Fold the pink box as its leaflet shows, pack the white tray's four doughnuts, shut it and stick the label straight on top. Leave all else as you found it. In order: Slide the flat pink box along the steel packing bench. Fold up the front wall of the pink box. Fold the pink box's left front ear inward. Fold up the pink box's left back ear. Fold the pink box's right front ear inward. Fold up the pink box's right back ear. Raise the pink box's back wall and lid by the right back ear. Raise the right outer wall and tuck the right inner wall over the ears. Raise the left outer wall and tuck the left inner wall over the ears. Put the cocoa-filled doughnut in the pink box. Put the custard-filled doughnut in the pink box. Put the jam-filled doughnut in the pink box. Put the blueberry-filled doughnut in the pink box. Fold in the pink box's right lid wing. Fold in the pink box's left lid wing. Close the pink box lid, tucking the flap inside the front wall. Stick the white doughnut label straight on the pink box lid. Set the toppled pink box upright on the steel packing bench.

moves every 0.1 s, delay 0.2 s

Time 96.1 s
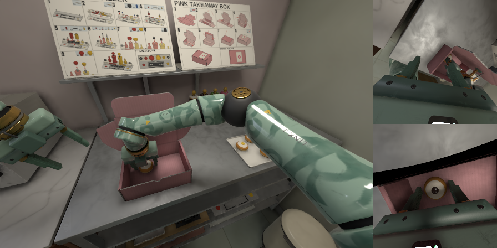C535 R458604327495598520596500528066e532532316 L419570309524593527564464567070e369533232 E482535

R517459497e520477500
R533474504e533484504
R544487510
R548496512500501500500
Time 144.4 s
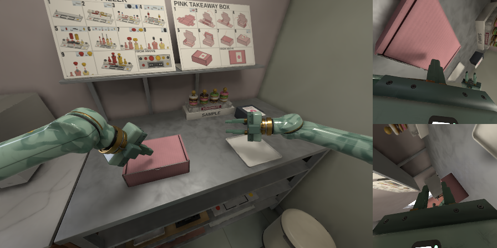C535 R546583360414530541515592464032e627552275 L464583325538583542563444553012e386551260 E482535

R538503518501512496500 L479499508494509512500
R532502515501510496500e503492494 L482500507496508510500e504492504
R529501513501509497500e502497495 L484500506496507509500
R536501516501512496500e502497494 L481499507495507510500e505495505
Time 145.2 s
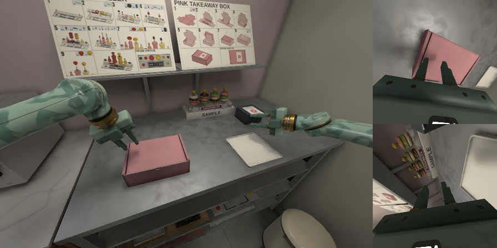C535 R581585376438537569513592463032e630543270 L445583332514597518590480538032e393541266 E482535

R545503521502515495500 L475500509494511514500
R545503520501515495500 L483499506496506509500
R545503520501514495500
R530502513501509497500 L499499500500500501500
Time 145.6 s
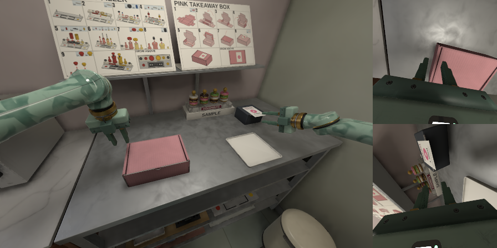C535 R603587386460540582512591461032e629544271 L435583336498600508597500526032e398537270 E482535

R511500505501504499500 L500500499
hold
hold
hold
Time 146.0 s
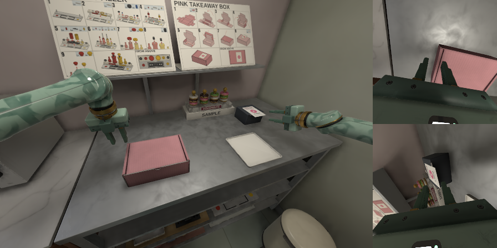C535 R609588389466540585511592461032e629546273 L435583336498600508597500526032e399537270 E482535

hold
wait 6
R501499499e500495501 Le500499500
Re499495501
R498504502503500501500
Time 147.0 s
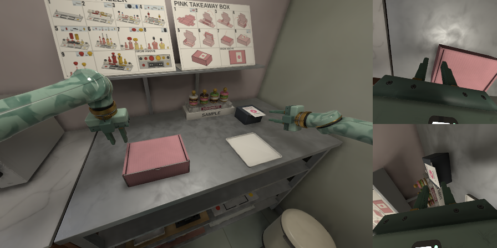C535 R609588389466540585511592462032e629545273 L435583336498600508597500526032e398537270 E482535

R492508509507499502500e497524505
R493510512510500503500e495545503
R496514510511501503500e491558499
R497512512512501503500e484563500
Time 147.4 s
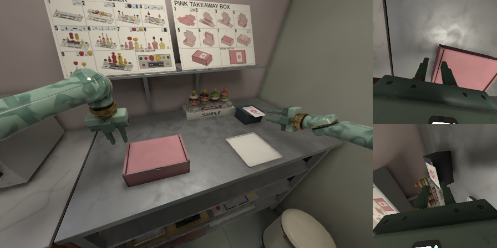C535 R606591392464532588509595470032e628555274 L435583336498600508597500526032e399537270 E482535

R494505515513500504500e475562506
R494504516510500503500e472550511
R495502514e479526513
R496500510e489508511
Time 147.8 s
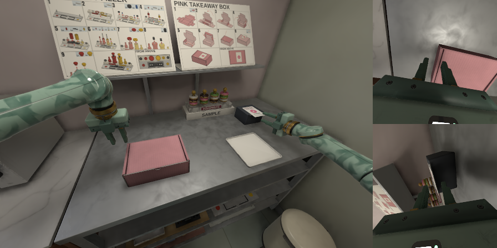C535 R604594398463515592504599486032e618579276 L435583336498600508597500526032e398537270 E482535

R498499505e496500505
hold
R500499499
R500499499500500500468
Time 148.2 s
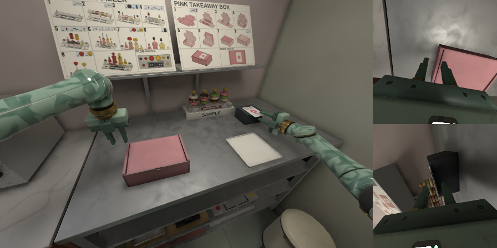C535 R603595401463514592504599487032e615581279 L435583336498600508597500526032e398537270 E482535

hold
hold
hold
hold
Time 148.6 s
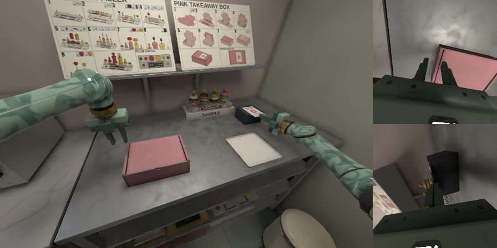C535 R603594401463514592505599487000e616581279 L435583336498600508597500526032e399537270 E482535

hold
R503492492
R505483485499500501500e514492484
R505476481e515491482
